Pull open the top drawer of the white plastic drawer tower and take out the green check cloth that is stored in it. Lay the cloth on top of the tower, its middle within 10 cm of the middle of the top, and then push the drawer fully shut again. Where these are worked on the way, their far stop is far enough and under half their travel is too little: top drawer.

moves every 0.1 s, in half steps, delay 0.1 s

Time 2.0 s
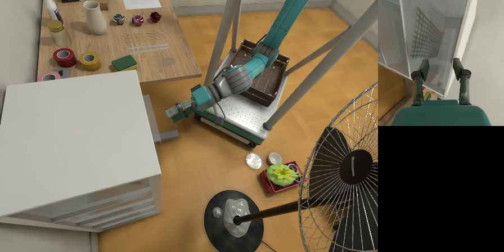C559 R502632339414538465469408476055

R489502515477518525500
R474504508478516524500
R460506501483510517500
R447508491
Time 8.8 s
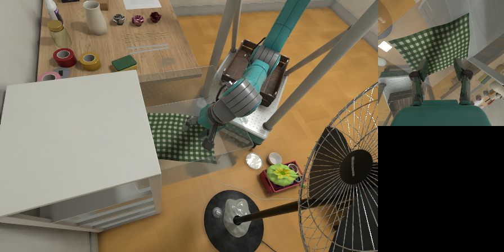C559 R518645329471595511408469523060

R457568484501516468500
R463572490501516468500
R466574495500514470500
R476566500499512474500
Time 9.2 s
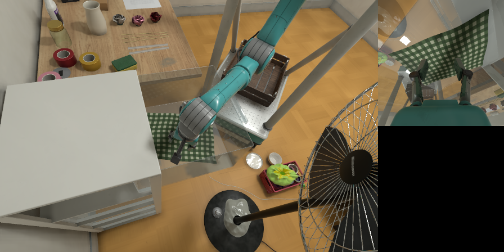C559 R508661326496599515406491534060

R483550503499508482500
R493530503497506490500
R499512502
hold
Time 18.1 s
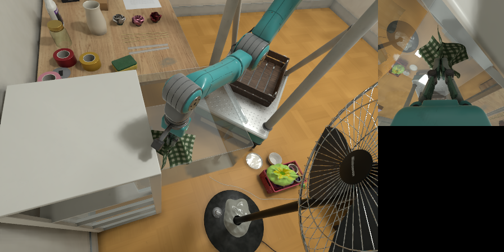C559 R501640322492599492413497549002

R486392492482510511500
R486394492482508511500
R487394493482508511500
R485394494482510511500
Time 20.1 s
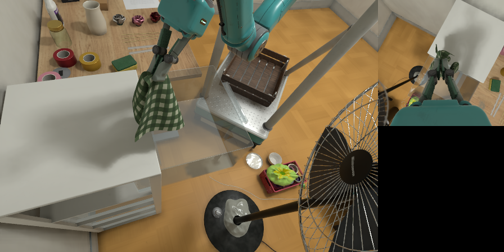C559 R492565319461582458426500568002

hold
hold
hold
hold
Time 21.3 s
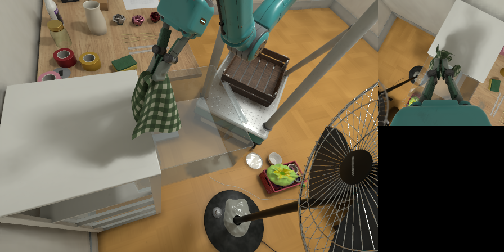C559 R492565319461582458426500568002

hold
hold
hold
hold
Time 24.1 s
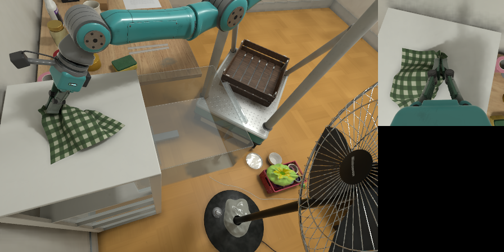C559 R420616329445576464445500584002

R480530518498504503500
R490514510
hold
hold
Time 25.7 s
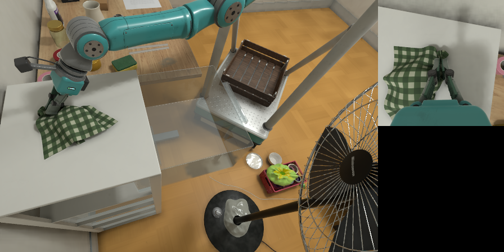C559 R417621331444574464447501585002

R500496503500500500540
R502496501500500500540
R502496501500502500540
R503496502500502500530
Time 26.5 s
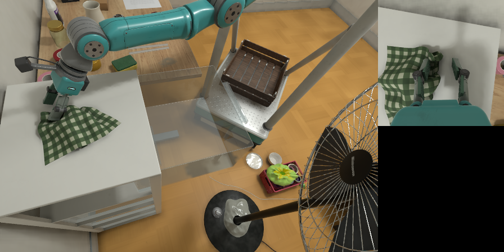C559 R417620332443574465447501585050

R519440509
R535426513
R560434516
R586456521500504500500
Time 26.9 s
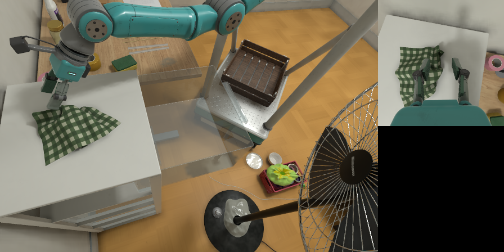C559 R425606334443574464447501585050

R602480522501506498500
R605490522501504498500
R605496522501504498500
R605500522501504498500
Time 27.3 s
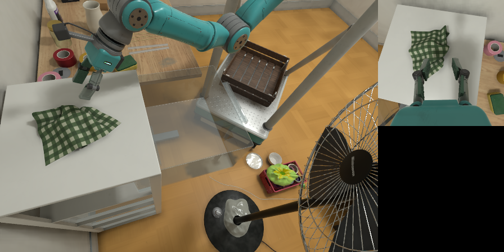C559 R447603339442575467451501587050

R605504522501504498500
R606506525501504498500
R605508522501506498500
R605510522502506497500
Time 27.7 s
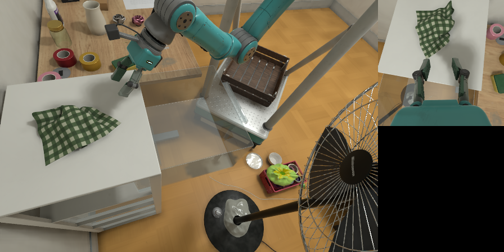C559 R470604344441575469454501589050

R605512522
R605512522501504498500
R605512522501506498500
R605512522500506497500
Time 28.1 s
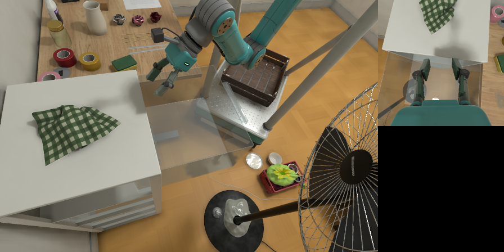C559 R494607349441576471457501590050

R604514524500504497500
R604514524502504497500
R605514522502504497500
R605516522501504498500
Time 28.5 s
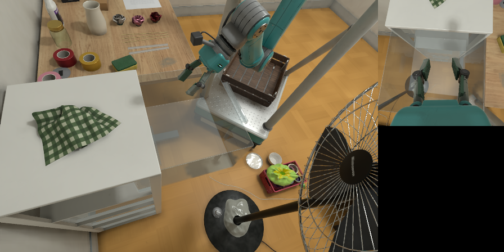C559 R517610354441576473460501591050

R605516522501506498500
R605518522501506498500
R602520522501504498500
R602522522502504497500
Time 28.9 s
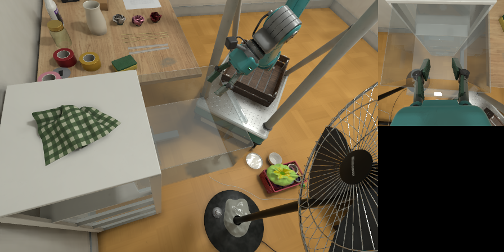C559 R539614359441577476463501593050

R602528520501506496500
R599536517501506496500
R587550513502506497500
R569566508504506495500
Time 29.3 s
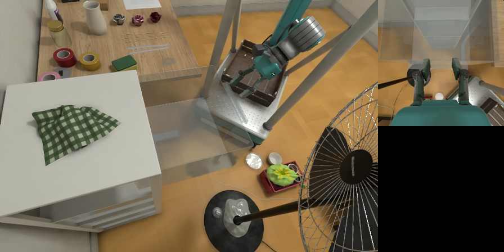C559 R561622363441578479467501594050

R545568503504506495500
R520554500501504496500
R506534499
R501512498
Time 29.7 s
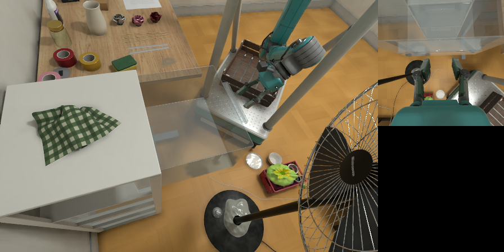C559 R566634363442580482470500595050

hold
hold
R500498503
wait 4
R479498495
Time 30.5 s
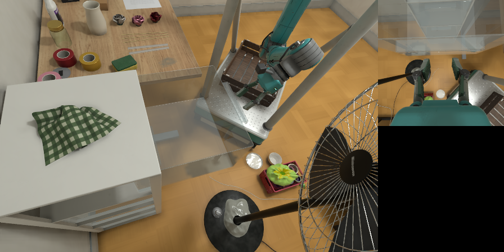C559 R566635363443580482470500595050

R457500488
R437498481
R422498475
R410498474
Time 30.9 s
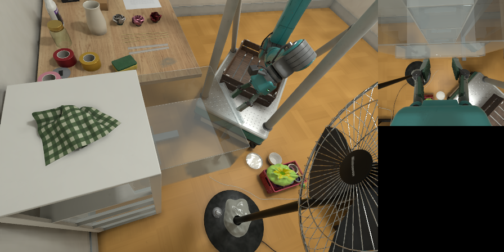C559 R555635359443580482470500595050

R406498473
R402496471
R402496471
R402496471
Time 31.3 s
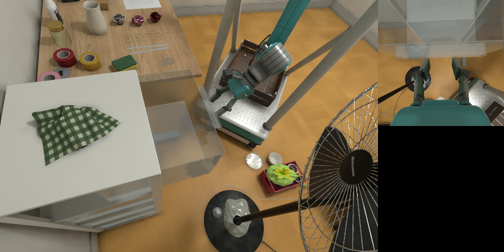C559 R534635352443580482470500595050

R404496472
R404496472
R405496471
R408496473
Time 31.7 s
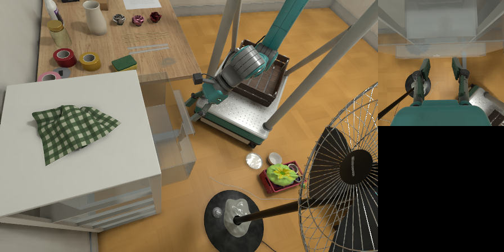C559 R512635346443580482470500595050

R416496476
R437496481
R455496487
R467496491
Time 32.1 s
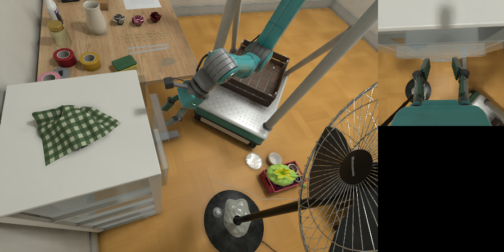C559 R495635341443580482470500595050

R475496494
R487496498
hold
hold
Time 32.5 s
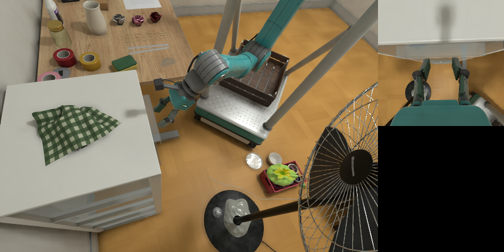C559 R491635339443580482470500596050

R512488504500500503540
R527480510500500503540
R548472515500500500540
R560464519500500500540
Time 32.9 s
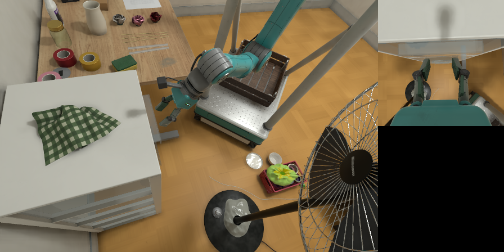C559 R495632341442580482471500596050

R564464521500500500540
R558468520500500500533
R547476514
R532482511
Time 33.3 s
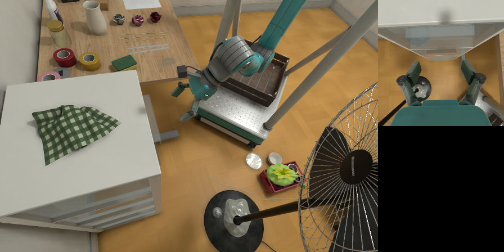C559 R508625345442579482470500596096

R515490506
hold
R502498501
hold
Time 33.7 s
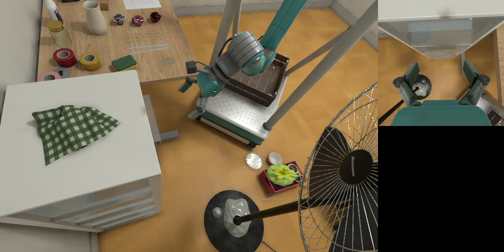C559 R511624345442580482471500596095

hold
hold
hold
hold
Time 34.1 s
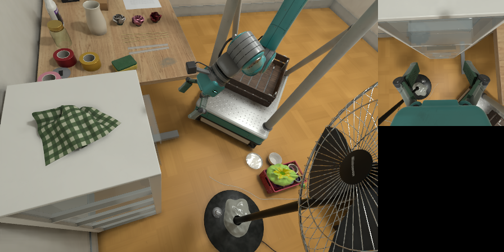C559 R511624345442580482471500596096

hold
hold
hold
hold
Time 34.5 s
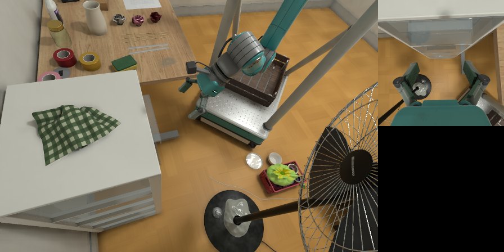C559 R511624345442580482471500596096

done
